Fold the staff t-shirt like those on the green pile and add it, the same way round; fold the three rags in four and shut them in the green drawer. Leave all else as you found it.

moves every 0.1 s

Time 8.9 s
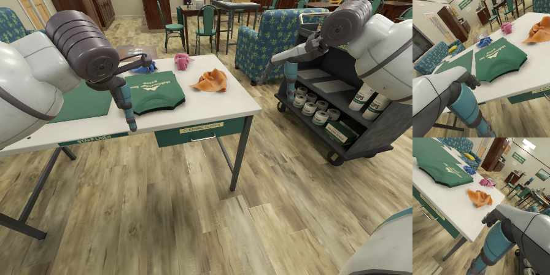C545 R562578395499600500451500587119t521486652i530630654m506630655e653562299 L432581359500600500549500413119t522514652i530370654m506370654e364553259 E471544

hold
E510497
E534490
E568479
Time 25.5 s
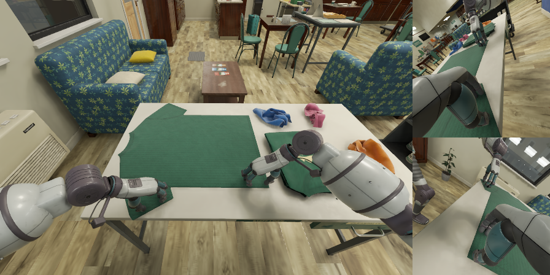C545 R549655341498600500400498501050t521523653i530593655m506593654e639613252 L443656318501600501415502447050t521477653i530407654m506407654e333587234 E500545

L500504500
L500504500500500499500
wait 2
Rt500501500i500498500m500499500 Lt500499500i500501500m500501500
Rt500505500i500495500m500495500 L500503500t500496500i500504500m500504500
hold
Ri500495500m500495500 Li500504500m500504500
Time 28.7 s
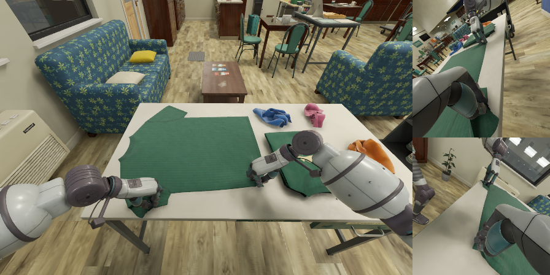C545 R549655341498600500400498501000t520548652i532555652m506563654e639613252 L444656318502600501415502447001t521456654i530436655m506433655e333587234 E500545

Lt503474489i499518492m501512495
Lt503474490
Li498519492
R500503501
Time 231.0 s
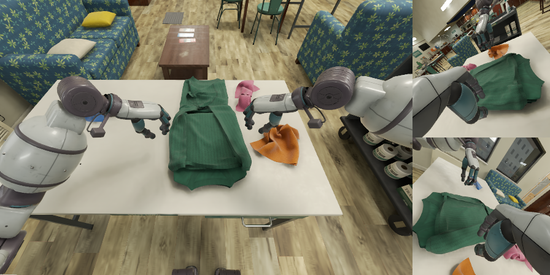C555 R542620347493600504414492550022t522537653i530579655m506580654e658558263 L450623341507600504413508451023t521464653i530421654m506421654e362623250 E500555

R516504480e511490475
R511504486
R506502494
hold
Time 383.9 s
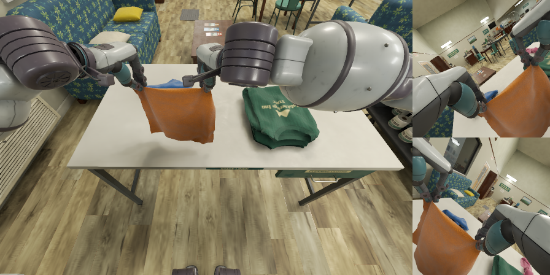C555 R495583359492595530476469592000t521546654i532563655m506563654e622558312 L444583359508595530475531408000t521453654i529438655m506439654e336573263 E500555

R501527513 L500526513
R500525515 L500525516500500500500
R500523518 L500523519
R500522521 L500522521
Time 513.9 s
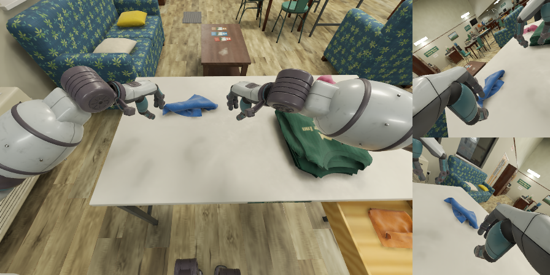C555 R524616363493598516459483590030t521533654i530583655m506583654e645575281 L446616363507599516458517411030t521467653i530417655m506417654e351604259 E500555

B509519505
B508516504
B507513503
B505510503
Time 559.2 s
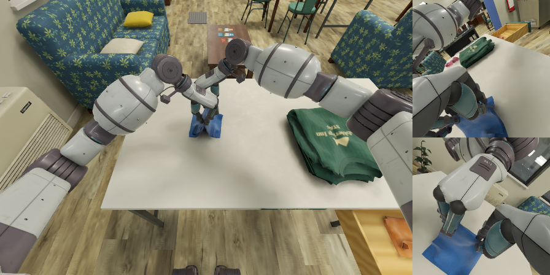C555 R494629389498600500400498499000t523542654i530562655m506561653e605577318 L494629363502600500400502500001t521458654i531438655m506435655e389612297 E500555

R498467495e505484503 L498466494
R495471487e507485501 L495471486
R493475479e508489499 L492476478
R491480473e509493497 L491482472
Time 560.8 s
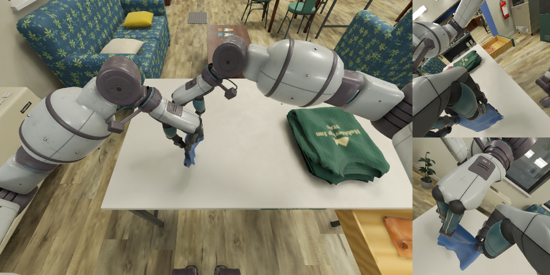C555 R480612347498600500400498500000t523542654i530562655m506561653e614571314 L480612321502600501400502500001t521458654i531438655m506435655e364608278 E500555

hold
R500500501
hold
hold
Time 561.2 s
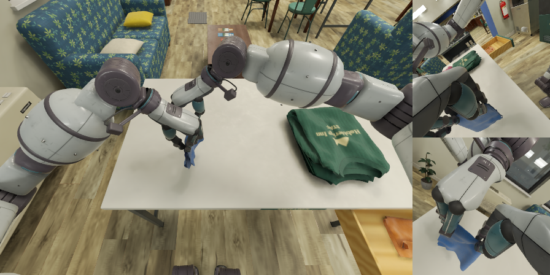C555 R480612347498600500400498500000t523542654i530562655m506561653e614571314 L480612320502600500400502500001t521458654i531438655m506435655e364608278 E500555

hold
B499498500
B497496499
B495493498
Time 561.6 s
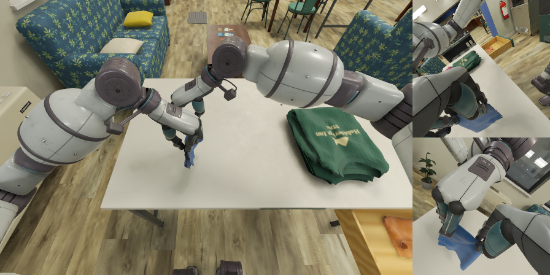C555 R480612346498600500400498500000t523542654i530562655m506561653e614571314 L480612320502600500400502500001t521458654i531438655m506435655e364608277 E500555

B493490497
B491486496
R501500500 B488483496
B487481495
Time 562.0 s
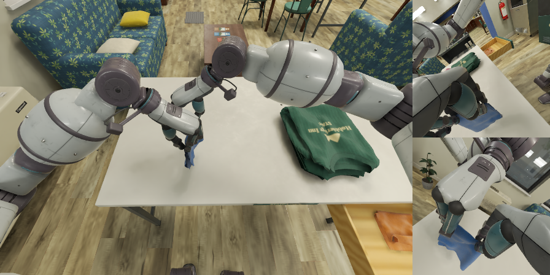C555 R480612346498600500400498500000t523542654i530562655m506561653e614571314 L480612320502600500400502500001t521458654i531438655m506435655e364608277 E500555

B485479494
B484477494
B482474494
B480472493
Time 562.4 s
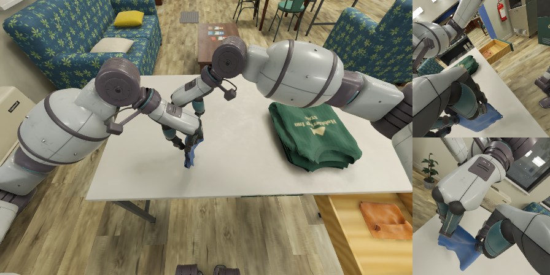C555 R480612346498600500400498500000t523542654i530562655m506561653e614571314 L480612320502600500400502500001t521458654i531438655m506435655e364608278 E500555

B478470492
B477468491
B477466491
B476464491
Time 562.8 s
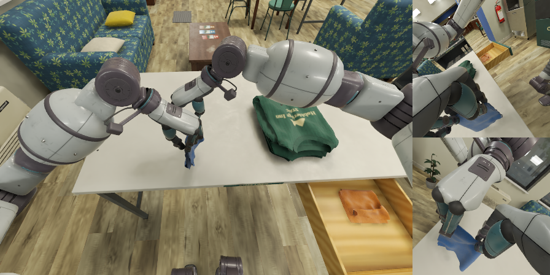C555 R480612347498600500400498500000t523542654i530562655m506561653e614571314 L480612320502600500400502500001t521457654i531438655m506435655e364608278 E500555

B474463490
B473463490
B473462490
B473461490
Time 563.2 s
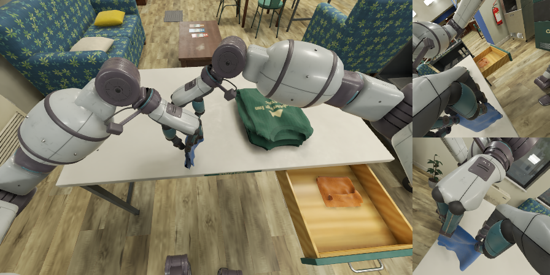C555 R480612347497600500400497500000t523542654i530562655m506561653e614571314 L480612320502600500400502500001t521457654i531438655m506435655e364608278 E500555

B472460489
B472460489
B472460489
B472460490
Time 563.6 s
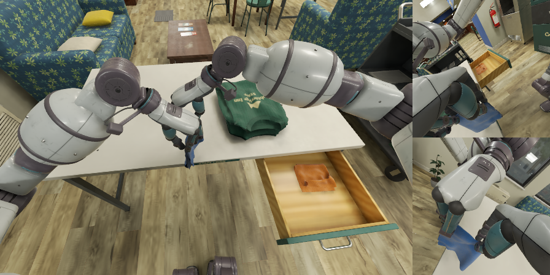C555 R480612347497600500400497500000t523542654i530562655m506561653e614571314 L480612320502600500400502500001t521457654i531438655m506435655e364608278 E500555

B472460490
B473461490
B473462490
B474463490
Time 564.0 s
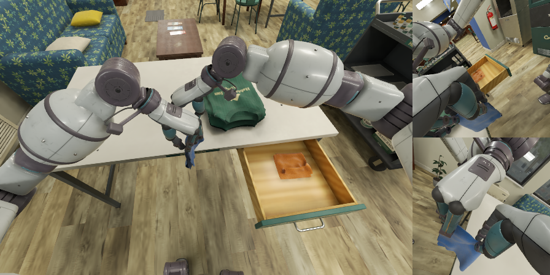C555 R480612347497600500400497500000t523542654i530562655m506561653e614571314 L480612320502600500400502500001t521457654i531438655m506435655e364608278 E500555

B475464490
B476466491
B477468492
B478469492
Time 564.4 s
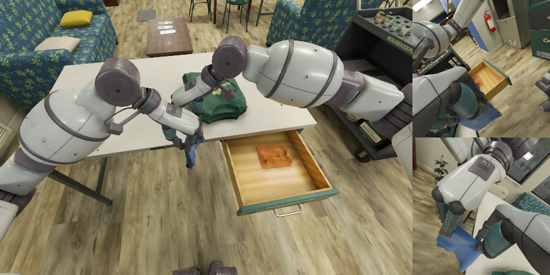C555 R479612347497600500400497500000t523542654i530562655m506561653e614571314 L479612320502600500400502500000t521457654i531438655m506435655e364608278 E500555

B480471492
B482473493
B483476494
B484478494
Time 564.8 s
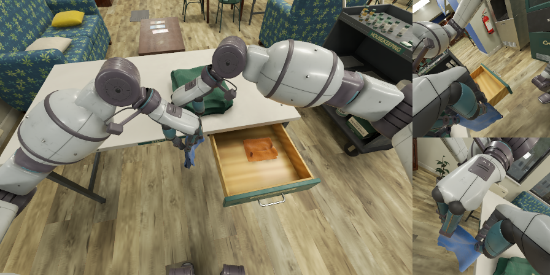C555 R479612347497600500400497500000t523542654i530562655m506561653e614571314 L479612320502600500400502500000t521457654i531438655m506435655e364608278 E500555

B486481495
B489483495
B491486496
B492489497
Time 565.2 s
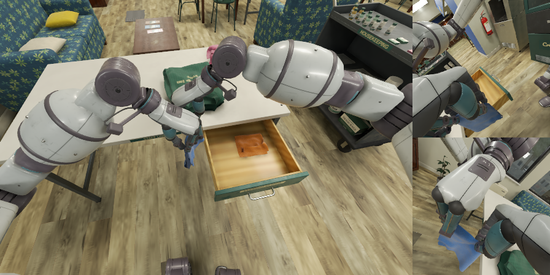C555 R479612347497600500400497500000t523542654i530562655m506561653e614571314 L480612320502600500400502500000t521457654i531438655m506435655e364608278 E500555

B494492498
B496494499
hold
hold
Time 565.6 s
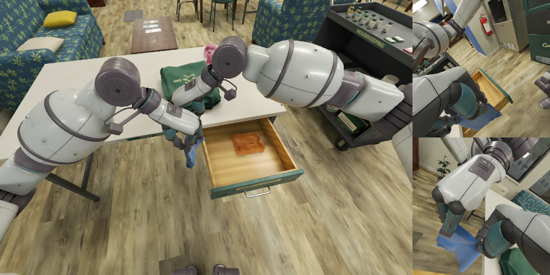C555 R480612347497600500400497500000t523542654i530562655m506561653e614571314 L480612320502600500400502500000t521457654i531438655m506435655e364608278 E500555

hold
L499500501
hold
hold
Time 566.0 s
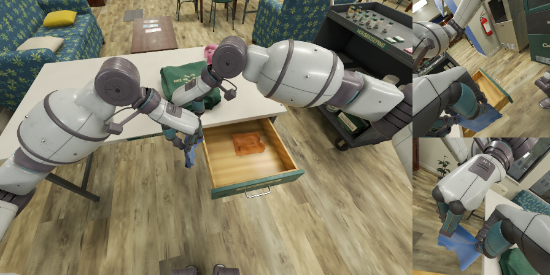C555 R480612346498600500400498500000t523542654i530562655m506561653e614571314 L480612320502600500400502500000t521457654i531438655m506435655e364608278 E500555

hold
hold
hold
R500500500 L500500500
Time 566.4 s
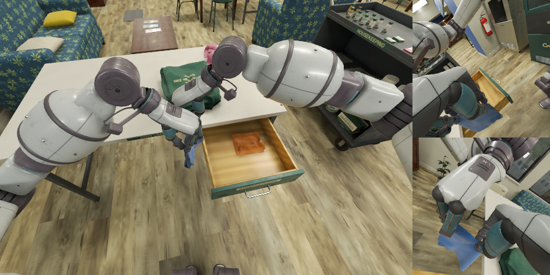C555 R480612346498600500400498500000t523542654i530562655m506561653e614571314 L479612320502600500400502500000t521457654i531438655m506435655e364608278 E500555

hold
hold
hold
hold
hold
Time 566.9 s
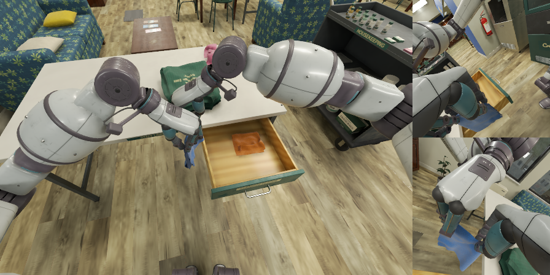C555 R480612346498600500400498500000t523542654i530562655m506561653e614571314 L479612320502600500400502500000t521457654i531438655m506435655e364608278 E500555

hold
hold
hold
R500501500 L500501500
R499506497500499500500 L501506497500499500500
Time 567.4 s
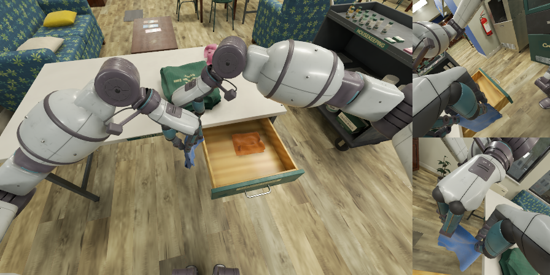C555 R480612346498600500400498500000t523542654i530562655m506561653e614571314 L479612320502600500400502500000t521457654i531438655m506435655e364608278 E500555

R499513493499497500500 L502512494499497500500
R498520490499496500500 L503519491499496500500
R498525488499495500500 L504525489499495500500
R499528488498494500500 L504528489498495500500
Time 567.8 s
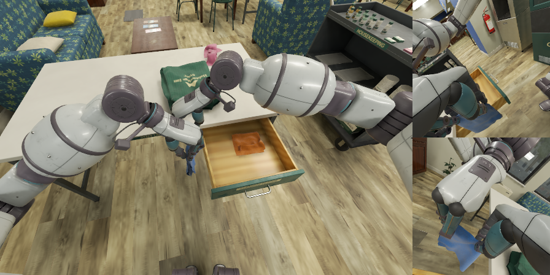C555 R479621342498600498400498494000t523542654i530562655m506561653e614576313 L481621315502600498400502494000t521457654i531438655m506435655e363611272 E500555

R500528489498494500500 L504529491498495499500
R501529492498494500500 L504529493498494499500
R502530494499495499500e498510497 L505530494499494500500
R502529495499495499500 L506530496499495500500
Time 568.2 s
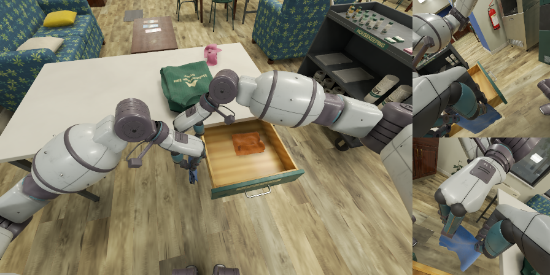C555 R479632338498600496401498487000t523542654i530562655m506561653e613582311 L482632313503600496401502486000t521457654i531438655m506435654e362616264 E500555

R503528496498495500500 L507529497499496499500
R503529497498495500500 L508530498499495499500
R505528498499495500500 L510529500499495500500
R510525500 L515525502499497500500
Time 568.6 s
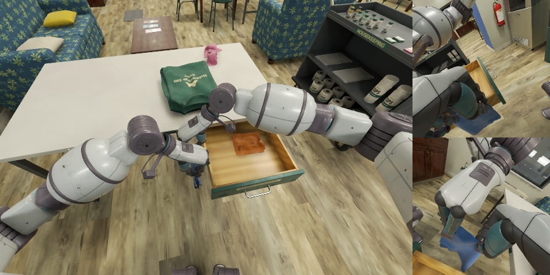C555 R481646337499600493402498479000t523542653i530562655m506561653e612587309 L487646312503600494402502479000t521457654i531438655m506435654e365621258 E500555

R517521502 L520520503
R523517505e514500490 L524516504
R527514506 L526514505
R527513505 L526513505
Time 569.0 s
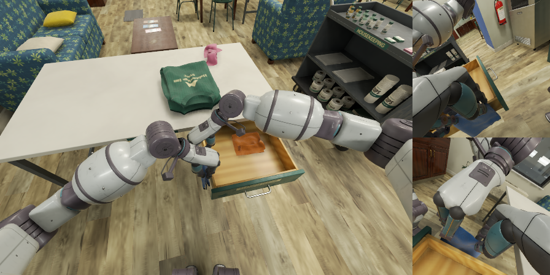C555 R491653339499600493402497479000t523542653i530562655m506561653e617588304 L497653314504600493402502479000t521457654i531438655m506435654e373628261 E500555

R527512505 L526512506
R527511506499500499500 L527511506
R528511507 L527510506
R528511506 L528510506
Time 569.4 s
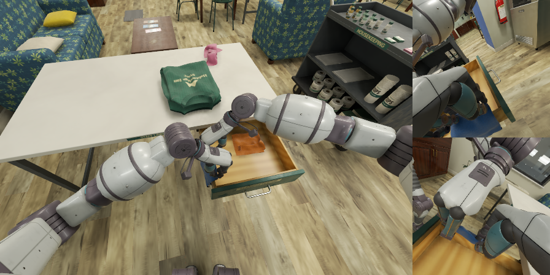C555 R503658341499600492402498479000t523542653i530562655m506561653e623588299 L508658316504600493402502479000t521457654i531438655m506435654e384633265 E500555

R529510506e515496488 L528509506
R528510506e514495489 L528510506
R528510506e512496489 L528510506
R527512506500500499500 L527512506501500499500
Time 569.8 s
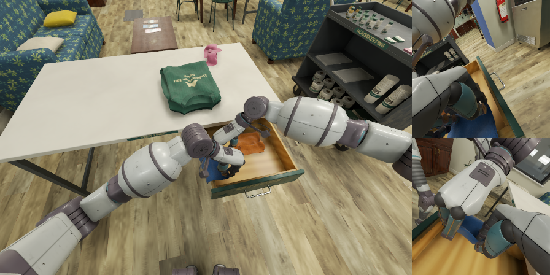C555 R515662344499600493402498479000t523542653i530562655m506561653e629587294 L521662319504600493402502479000t521457654i531438655m506435654e395638269 E500555

R526513506 L526513506
R525516505501500498500 L525515505501500498500
R525516506501500498500 L525515505
R525515506500500497500 L525515505501499497500
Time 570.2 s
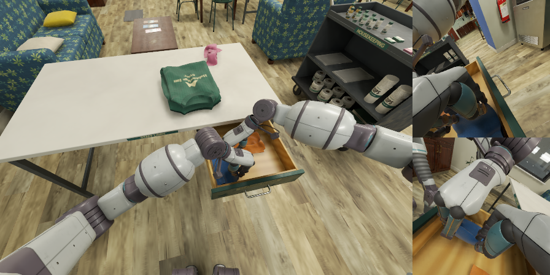C555 R526669347502600493402500479000t523542653i530562655m506561653e633588289 L532669321506600494402504479000t521457654i531438655m506435654e405641271 E500555

R526514505500500497500 L526514506501499497500
R526513505501500496500e507495495 L526513506501500496500
R527512506501500495500e506494497 L527512506502500495500
R526511506501500495500e505495497 L526512505502500495500
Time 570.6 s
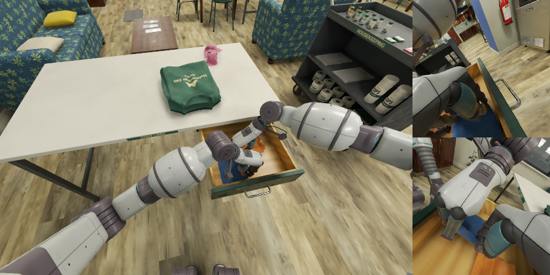C555 R538674349507600494402506479000t523542653i530562655m506561653e635586287 L543674324511599495403510479000t521457654i531438655m506435654e414644270 E500555

R526510506501500495500e505496496 L526510505501500495500
R527508506502500495500e506495496 L527508506501500495500
R528507506501500495500e506495495 L528507506501500495500
R529507506501500496500e506495495 L529506506502500495500
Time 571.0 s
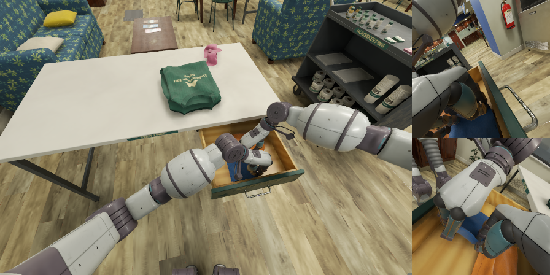C555 R550678352514599496403513479000t523542653i530562655m506561653e638585285 L555678327518598496404517479000t521457654i531438655m506435655e422646271 E500555

R528505507501500496500 L528505506502500496500
R526504505501500496500 L525505505501500497500
R522502505501500497500 L522503505501499497500
R516502504500500498500 L517502503501499497500
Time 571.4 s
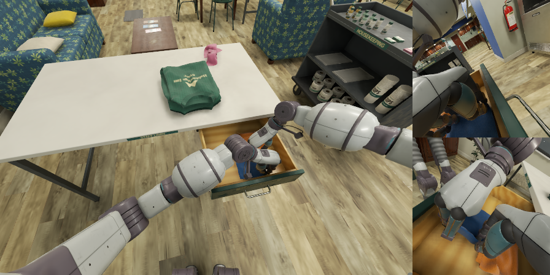C555 R561680354518598497404517479000t523542653i530562655m506561653e640583283 L566680329523597498405522479000t521457654i531438655m506435655e431646272 E500555

R511501502500500498500 L512500502
R506500501 L505500502
hold
hold
hold
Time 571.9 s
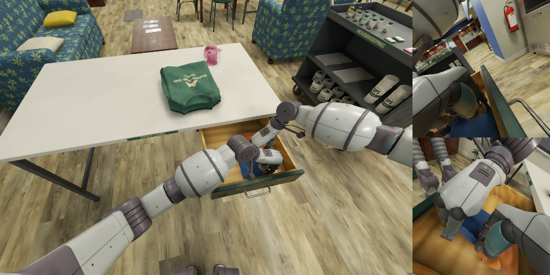C555 R563680355520598497404519479000t523542653i530562655m506561653e640582283 L568680330524597498405523479000t521457654i531438655m506435655e434646272 E500555

R502500501 L502500500
R505500501 L505501500
R508501500 L508501500
R510501500 L510501500
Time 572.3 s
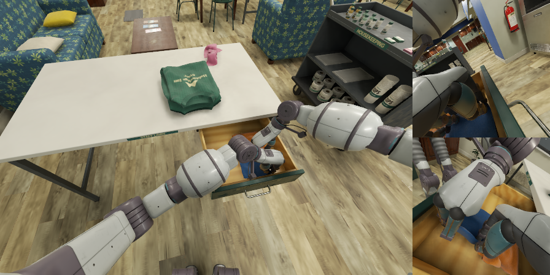C555 R565680355520598497404519479000t523542653i530562655m506561653e641582282 L570680329524597498405523479000t521457654i531438655m506435655e435646272 E500555

R511501501 L511501501500501499500
R511501501 L510501501
R509502501500499500500 L509501501500500500500
R507501501 L508500501
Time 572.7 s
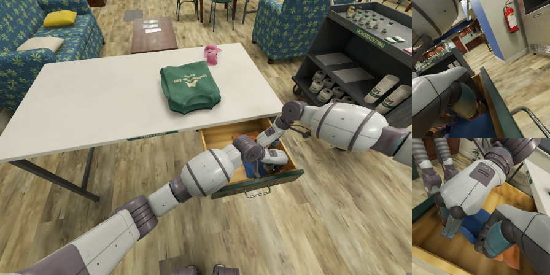C555 R569681355520598497404519479000t523542653i530562655m506561653e642582281 L574681330524597498405523479000t521457654i531438655m506435654e439646273 E500555

R506501500 L506500501
R504500500 L504500500
R502500500
hold
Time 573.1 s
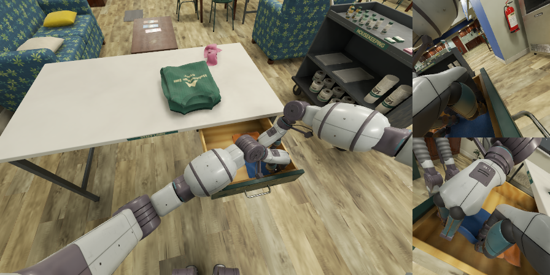C555 R571681355520598497404519479000t523542653i530562655m506561653e643582280 L576681330524597498405523479000t521457654i531438655m506435654e441646273 E500555

hold
hold
Rt500517495i499490496m500499499 L501500501t502482495i498510496m500504498
R501500501t499510497i500502500m500505500 Lt501490497i499501499m500498499
R502500501t499501499i500510500m500513501 L502500501t501500499i499493500m500491500
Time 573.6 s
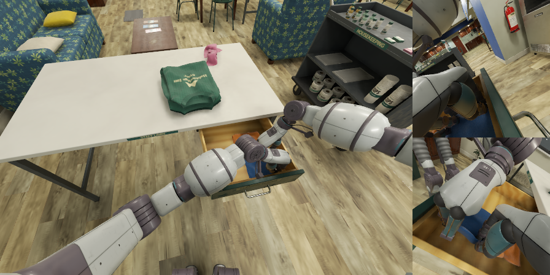C555 R571681356520598497404519479001t523543653i530564655m506564653e643582280 L577681330524597498405523479001t520457654i530438655m506434654e441646273 E500555

R502500500t498497500i500513500m500513501 Lt501503499i500486500m500489500
R502500500i500513499m500512501 L502500501i500485499m500490500
R502500500i500508500m500505501 L502500501t501504500i500487499m500495500
Ri500502500 L502500500t500501500i500496500m500499500
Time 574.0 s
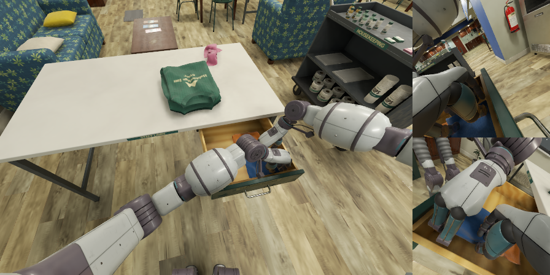C555 R572681356520598497404519479017t521540653i530577654m506577655e643581280 L578681330524597498405523479018t521460653i530422654m506423654e442646274 E500555

R501500500 L502500500
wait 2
Li500501500
hold
R500499500499501501500 L500499500
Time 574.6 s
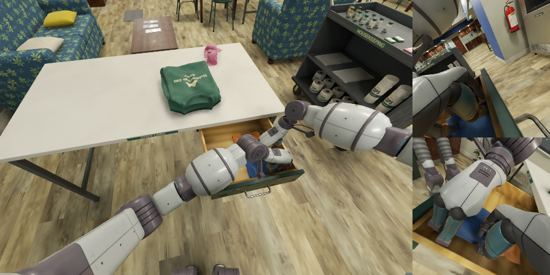C555 R572681356520598497404519479016t521539653i530576655m506577655e643581280 L578680330524597498405523479016t521460653i530424654m506424654e442646274 E500555

R500492500e502494501 L499493500
R499484501 L498485500
R496475501 L496475500500499501500
R494470500500500502500 L493470499500499502500
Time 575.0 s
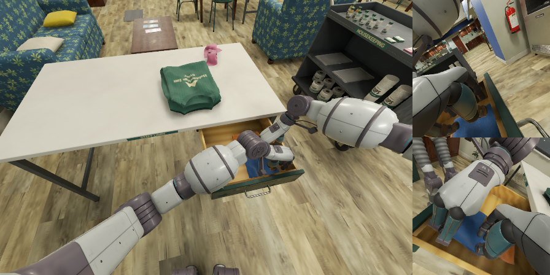C555 R571674356519598496404518479016t521539653i530576655m506577655e644578280 L577675330524597498405523479016t521460653i530424654m506424654e442645275 E500555

R492467501500500503500 L491467499500500503500
R490468501500500504500 L490468500500500504500
R488469502501500504500e504489500 L488469501500500504500
R487470501500500504500e504489501 L487470500500500505500
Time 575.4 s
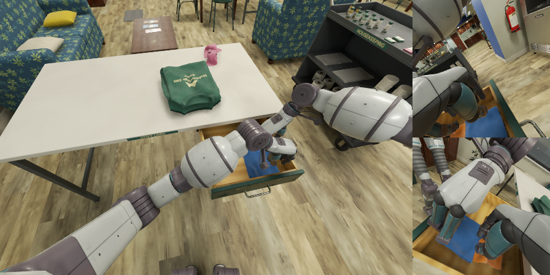C555 R566659356513599498403512480016t521539653i530576655m506577655e646574279 L572659330518598499404518478016t521460653i530424654m506424654e440643280 E500555

R485471501500500504500e502492502 L485471500500500505500
R483472502500500505500 L484471500500500505500
R481473503500500505500 L482472500500500504500
R479474502500500504500 L480474500500500504500
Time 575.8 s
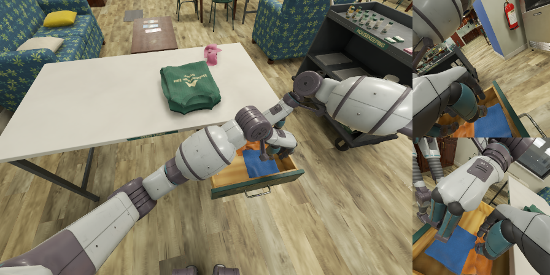C555 R558646357506600498402506479016t521539653i530576655m506577655e647571280 L564647330512599500403512478016t521460653i530424654m506424654e437639285 E500555

R477476502500500504500 L477476500500500504500
R476477503500500504500 L476477501500500504500e490493508
R475479503500500504500 L475480500500500504500
R474481503501500503500 L475481500500500504500
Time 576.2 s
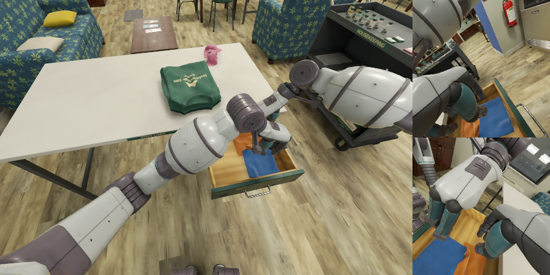C555 R548637358501600498402501479016t521539653i530576655m506577655e645571283 L553637330507600500403507478016t521460653i530424654m506424654e432636289 E500555

R475485503501500503500e493498511 L476484500500500504500
R478487503500500503500 L479487501
R484490503500500502500 L483491501500500502500
R488495501 L488495500
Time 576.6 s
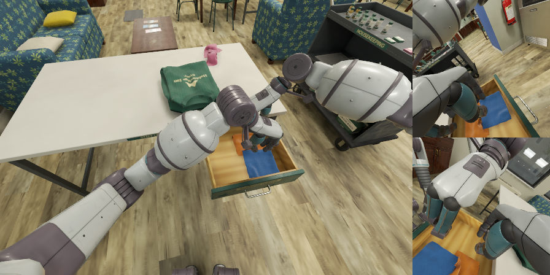C555 R539632359498600499402498479016t521539653i530576655m506577655e642571287 L545632331503600501403503478016t521460653i530424654m506424654e427634291 E500555

R494497501500500501500 L495497500
L499499500
hold
hold
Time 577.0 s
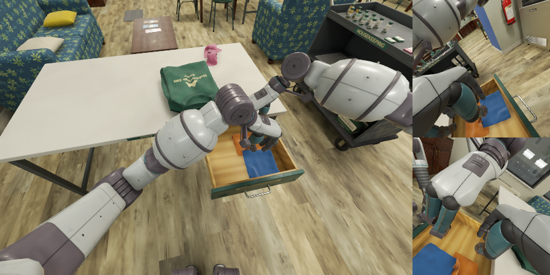C555 R538631359498600499402497479016t521539653i530576655m506577655e641571288 L544632331503600501402503478016t521460653i530424654m506424654e425633291 E500555

R502497497500504501500t500499500i500501500m500501500 L491497501500499501500t500503500i500497500m500497500
R504493494500508501500t500495500i500505500m500505500 L480493502500497500500t500506500i500494500m500494500
R507489492501513501500t500493500i500507500m500507500 L470489503500494499500t500507500i500493500m500494500
R507486491501516501500 L463488504500493499500
